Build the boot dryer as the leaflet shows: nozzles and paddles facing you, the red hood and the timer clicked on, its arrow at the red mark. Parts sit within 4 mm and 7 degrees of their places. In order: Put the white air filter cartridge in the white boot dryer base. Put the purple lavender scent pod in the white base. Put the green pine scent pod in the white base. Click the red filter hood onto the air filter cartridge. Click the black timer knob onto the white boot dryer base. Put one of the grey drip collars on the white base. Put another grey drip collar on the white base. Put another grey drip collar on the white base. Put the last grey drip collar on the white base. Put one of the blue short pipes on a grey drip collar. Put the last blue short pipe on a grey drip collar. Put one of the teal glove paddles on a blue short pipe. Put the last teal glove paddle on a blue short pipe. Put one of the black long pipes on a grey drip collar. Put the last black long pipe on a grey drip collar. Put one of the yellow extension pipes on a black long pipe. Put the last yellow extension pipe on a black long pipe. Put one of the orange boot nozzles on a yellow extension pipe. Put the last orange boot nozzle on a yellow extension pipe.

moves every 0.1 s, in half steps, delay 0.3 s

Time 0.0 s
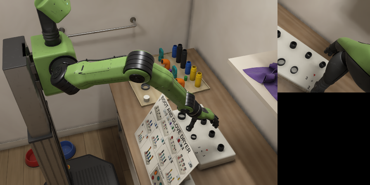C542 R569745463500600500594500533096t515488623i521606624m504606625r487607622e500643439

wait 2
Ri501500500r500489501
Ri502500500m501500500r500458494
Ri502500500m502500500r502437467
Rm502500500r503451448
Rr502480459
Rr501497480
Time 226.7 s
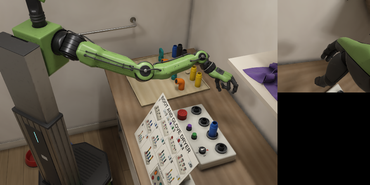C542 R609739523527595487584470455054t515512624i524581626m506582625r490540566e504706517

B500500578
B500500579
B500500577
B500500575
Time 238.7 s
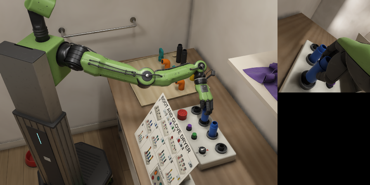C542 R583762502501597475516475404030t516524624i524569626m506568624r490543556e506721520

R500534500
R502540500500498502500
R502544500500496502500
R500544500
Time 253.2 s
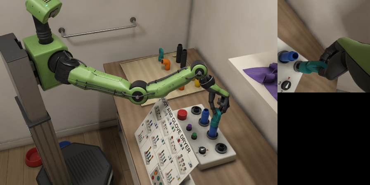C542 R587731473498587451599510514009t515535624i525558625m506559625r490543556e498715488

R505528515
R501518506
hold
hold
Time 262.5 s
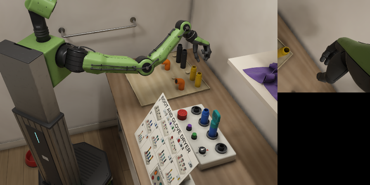C542 R584729578515591462591502541030t515524624i523570625m507569626r490540566e504719548

R498498500500500500500 B500500574
B500500569
R500500500 B500500564
B500500558
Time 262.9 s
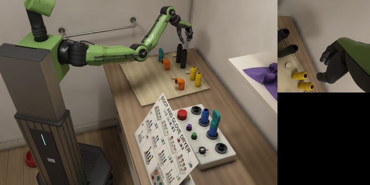C542 R567729626524591467578502562030t515524624i523570625m507569626r490540566e496719578

B500500552
R501498498 B500500544
B500500537
B500500528
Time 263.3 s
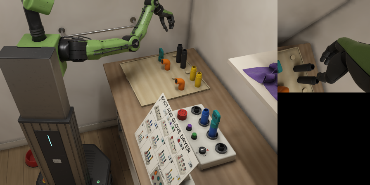C542 R544729662530591472564502577030t515524624i523570625m507569626r490540566e485719600

B500500519
R501500498 B500500509
R504500498
hold
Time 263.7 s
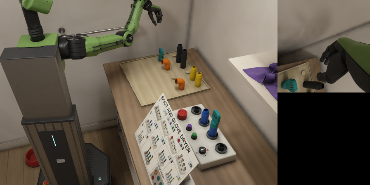C542 R528729680533591476555502583030t515524624i523570625m507569626r490540566e476719612

R500498500
hold
hold
hold
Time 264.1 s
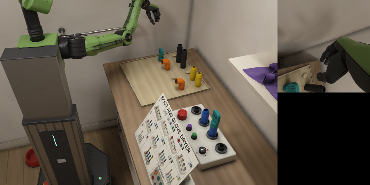C542 R526729682533591476554502584030t515524624i523570625m507569626r490540566e475719613

R508516493500508503500
R515534484500518507500
R522546477500524510500
R526552472502530511500
R526554469502532511500
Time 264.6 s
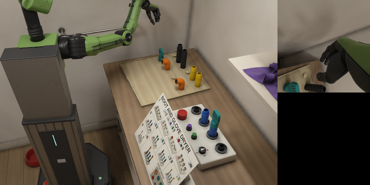C542 R526730682532592476556503583030t515524624i523570625m507569626r490540566e475719613

R524552468501534508500
R522550467502534507500
R521548468502534507500
R518548469502534507500
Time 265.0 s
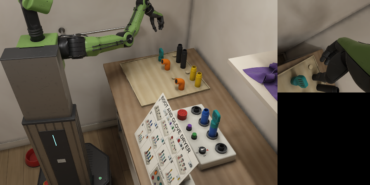C542 R531742676518594471572508569030t515524624i523570625m507569626r490540566e477721610

R516548469502534507500
R512546474502530507500
R507542480502526504500
R501538486502518501500
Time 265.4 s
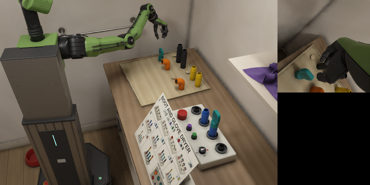C542 R536753669505595470587511549030t515524624i523570625m507569626r490540566e479722608

R499534492500510500500
R500520497500504500500
hold
hold
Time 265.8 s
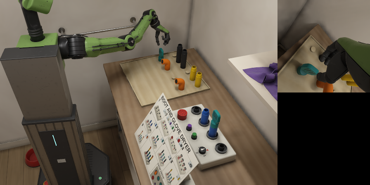C542 R537762664496596471594513531030t515524624i523570625m507569626r490540566e479724607

R498498499500500500500
hold
R500502500
R500514500
R497528500t500504500i500496500m500495500
R497536500t500505500i500495500m500494500
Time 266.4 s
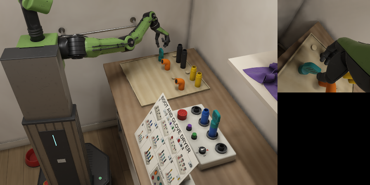C542 R537765664495596471595513529030t515524624i523570625m507569626r490540566e479725606

R499536502t500505500i500495500m500494500
R500528500t500504500i500495500m500494500
R500520500t500504500i500495500m500494500
Ri500495500m500494500
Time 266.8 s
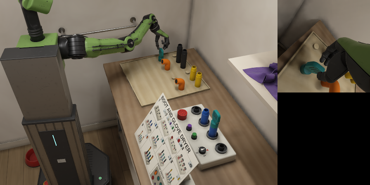C542 R537770664495596471595513529023t515527624i523566625m507565626r490540566e478726606

Rt500504500i500495500m500494499
Rt500499500i500494500m500499499
R500500500t500501500i500498500m499498499
Rt501511497i499496498m499494498r500500499
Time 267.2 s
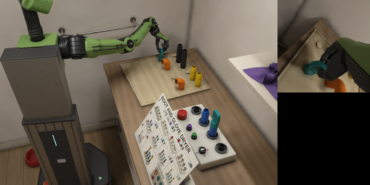C542 R537775664495596471595514529013t515531624i523560626m507558626r490540566e478728607

Rt502521493i499493496m499491496r500500497
Rt503527490i498489495m499488494
Rt502525491r500500497
R497498500r500500497
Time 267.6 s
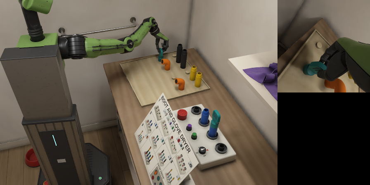C542 R537775664495596471595513529011t515531625i524558626m506556626r490540566e478728607

hold
Rr500500497
hold
Rr500501497
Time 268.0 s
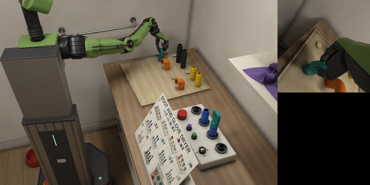C542 R537775664495596471595513529009t515533624i524558625m506556625r490540562e478728606

hold
R497484500
R497458500r500501499
R500430500
